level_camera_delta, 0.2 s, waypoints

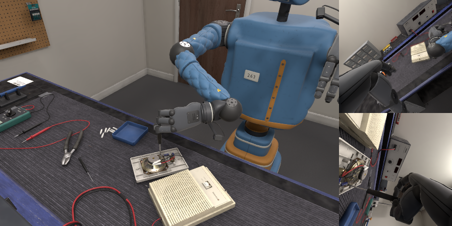R -39 409 569, -84 29 46, -53 -28 -80, 0, tips 17 33 108, 25 55 109, 6 45 63, -14 43 56. L 404 268 532, 0 100 0, 55 0 83, 96, tips 17 13 122, 29 -106 123, 6 -107 125, -18 -107 121. Camera 548, 0 55 83, 100 0 0

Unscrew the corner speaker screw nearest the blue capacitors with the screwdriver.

R500503500500500500500t503514494i499487491m500500501r500500500 L500500500500500500500
